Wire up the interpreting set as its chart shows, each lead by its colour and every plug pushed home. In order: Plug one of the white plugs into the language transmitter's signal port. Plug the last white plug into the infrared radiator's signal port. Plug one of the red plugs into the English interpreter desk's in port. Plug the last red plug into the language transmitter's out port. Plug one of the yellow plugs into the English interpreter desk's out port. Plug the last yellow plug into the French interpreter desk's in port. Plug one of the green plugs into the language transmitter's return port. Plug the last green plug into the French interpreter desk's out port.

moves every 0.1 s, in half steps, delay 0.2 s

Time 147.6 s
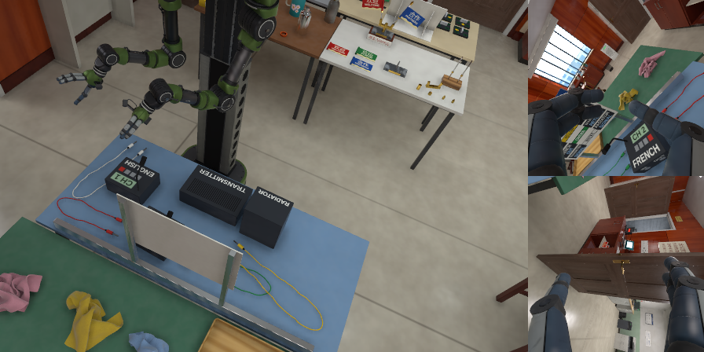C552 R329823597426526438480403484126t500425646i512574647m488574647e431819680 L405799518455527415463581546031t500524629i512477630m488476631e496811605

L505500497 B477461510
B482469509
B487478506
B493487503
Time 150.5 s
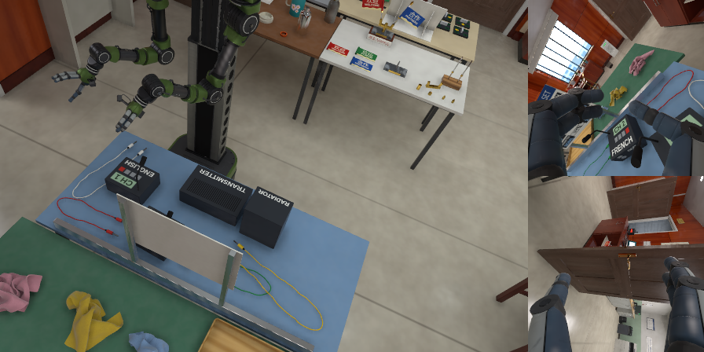C552 R318837610428526436481403483126t500425646i512574647m488574647e417833698 L398814534458527414461581545031t500524629i512477630m488476631e485826624

L503538528520490500500
L503552538528486499500
L505566548534482497500
L506574554538480499500
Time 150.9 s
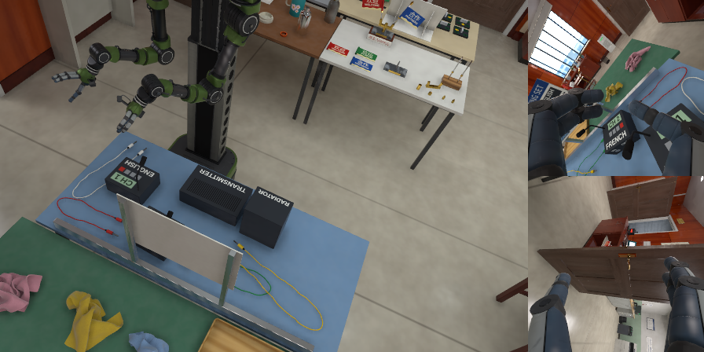C552 R318837610428526436481403483126t500425646i512574647m488574647e417833698 L398819537462536415459576550031t500524629i512477630m488476631e485826625

L507578556540480498500
L507578556540478498500
L505578558542478496500
L507578556542478496500
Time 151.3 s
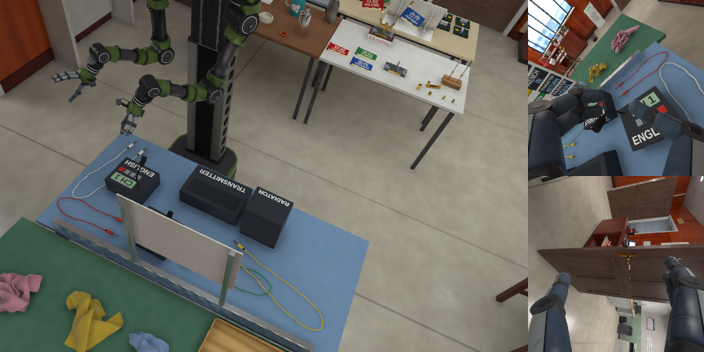C552 R318837610428526436481403483126t500425646i512574647m488574647e417833698 L399833547472556422453563562031t500524629i512477630m488476631e485827628

L505576558542480496500
L507576556540480496500
L507576556540478496500
L507576556542478496500
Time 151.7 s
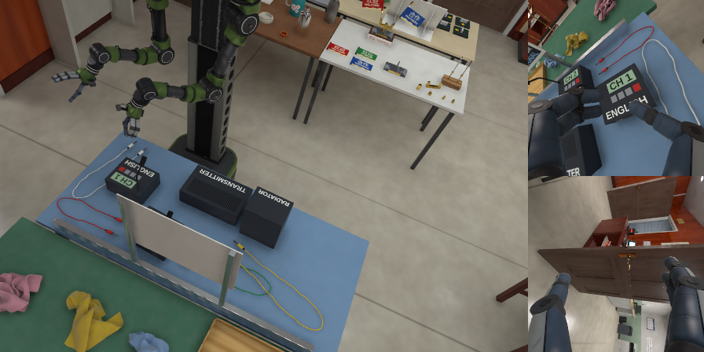C552 R318837610428526436481403483126t500425646i512574647m488574647e417833698 L400848557484574435446548569031t500524629i512477630m488476631e485827629

L507576556542478496500
L506576554542478496500
L506578554540478496500
L506580554540478496500
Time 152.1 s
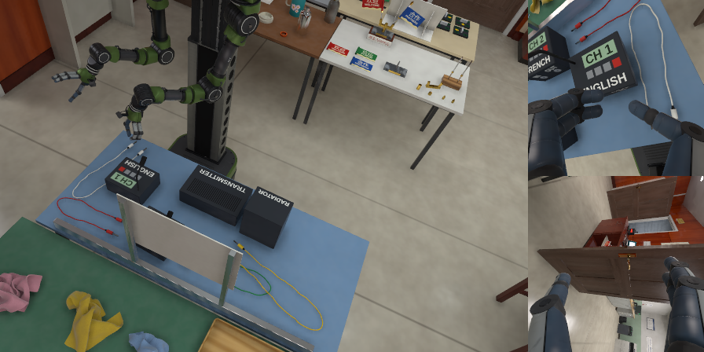C552 R318837610428526436481403483126t500425646i512574647m488574647e417833698 L401862567494589454437532571031t500524629i512477630m488476631e484827629

L508582551540478496500
L510584549542478496500
L509584545542478496500
L508584541540478496500
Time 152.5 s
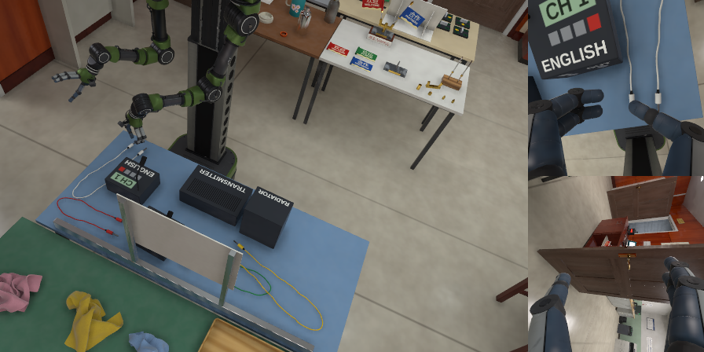C552 R318837610428526436481403483126t500425646i512574647m488574647e417833698 L402877577501597477428517567031t500524629i512477630m488476631e484826628

L509582535534480497500
L507578527526484499500
L507562517516490499500
L506546509508494500500
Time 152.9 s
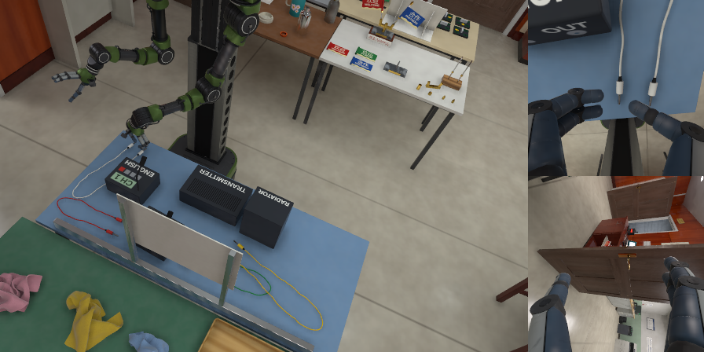C552 R318837610428526436481403483126t500425646i512574647m488574647e417833698 L403892584505600499420505560031t500524629i512477630m488476631e483825626

L505524503
L502510502
hold
hold
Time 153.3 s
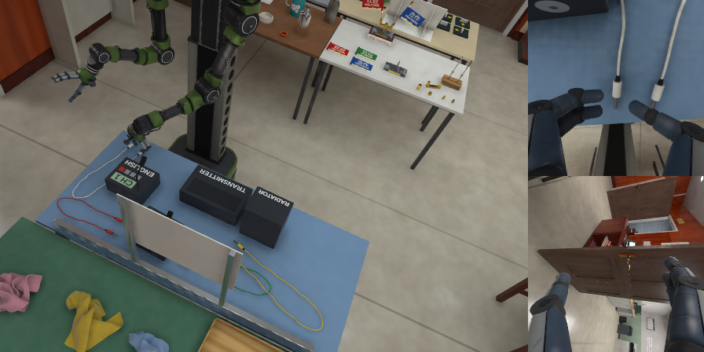C552 R318837610428526436481403483126t500425646i512574647m488574647e417833698 L403898585505600503419503558031t500524629i512477630m488476631e482825625

L502508502500500500500
L500520502500498500500
L500534500
L498540500500496500500
L500540500
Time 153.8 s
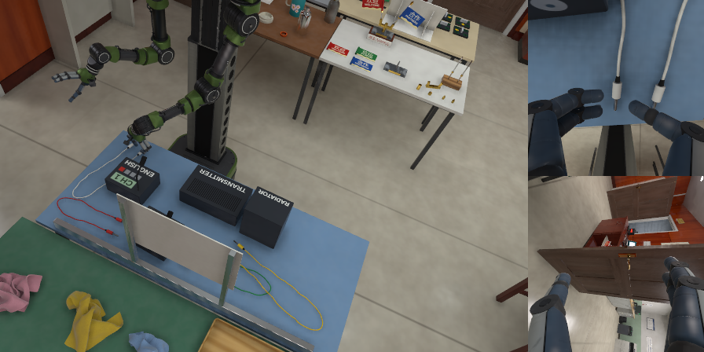C552 R318837610428526436481403483126t500425646i512574647m488574647e417833698 L403900585505600503419503558031t500524629i512477630m488476631e481824624

L500536502
L502530502
L502522502
L502512500
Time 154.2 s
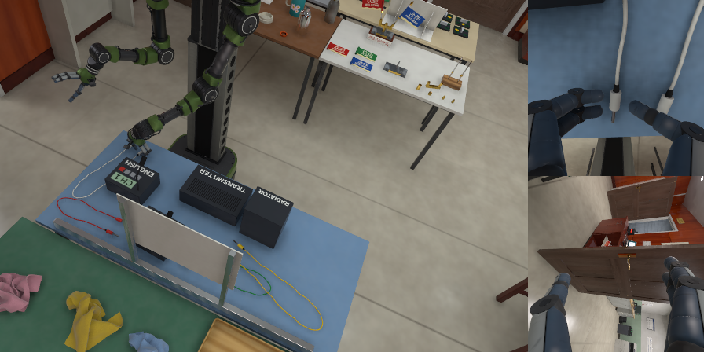C552 R318837610428526436481403483126t500425646i512574647m488574647e417833698 L403907585506600503418503557031t500524629i512477630m488476631e479823623

hold
hold
Lt500502502
hold
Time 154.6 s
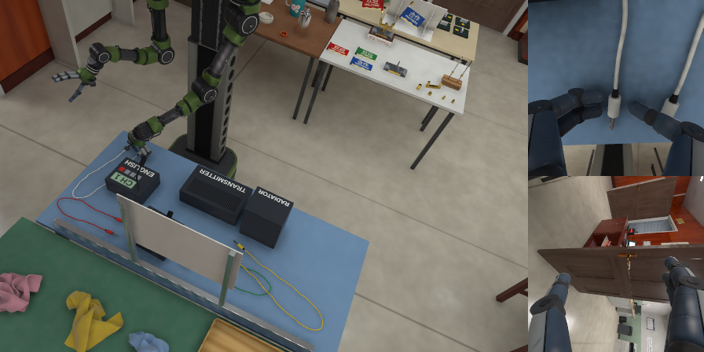C552 R319837611428526436481403483126t500425646i512574647m488574647e417833698 L403909585505600503418502557030t500524628i512477630m488476631e479823622

Lt500498502i500504500m500504500
Lt500497501i500505500m500505500
L504506501t500496501m500505500
Lt500496501i500505500m500505500
Lt500496501i500505500m500505500
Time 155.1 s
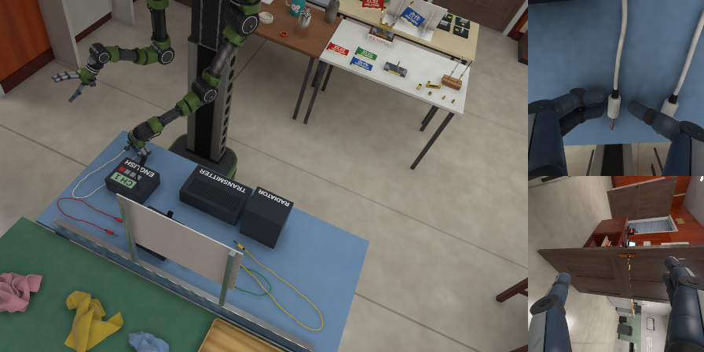C552 R318837611428526436481403483126t500425646i512574647m488574647e417833698 L402909584505600503418502557025t500522629i512480630m488480631e479823622

Lt500496501i500505500m500505500
Lt500496501i500505500m500505500
Lt500496501i500505500m500505500
Lt500501501i500500501m500501500
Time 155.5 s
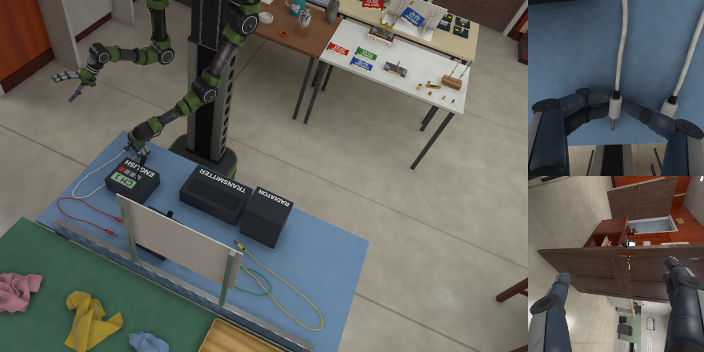C552 R318837611428526436481403483126t500425646i512574647m488574647e417833698 L402909584505600503418502557014t500516628i512486630m488485631e478823622

Lt500499500i500501499m500501499
Lt500497499i500503498m500503498
Lt500497499i500503498m500503498
hold
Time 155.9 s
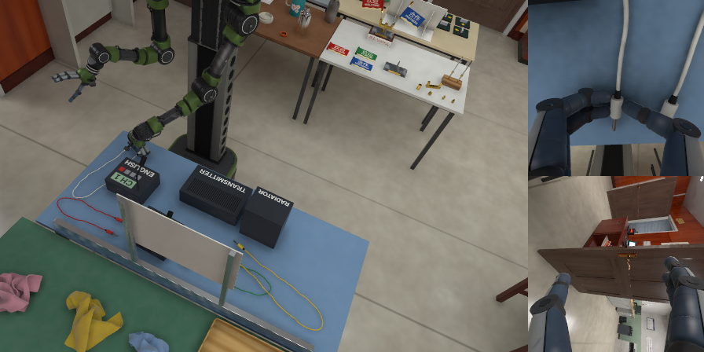C552 R318837611428526436481403483126t500425646i512574647m488574647e417833698 L402909584505600503418502557012t500515628i512487631m488487631e479823622

hold
L506494501
L506484501
L504472501
L502464502
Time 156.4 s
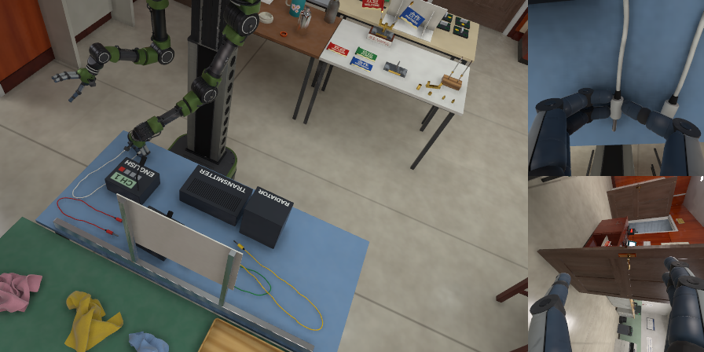C552 R318837610428526436481403483126t500425646i512574647m488574647e417833698 L403909584505600503418503557011t500515628i512487630m488487630e479823623

L500464502
L502470502
L502482502
hold
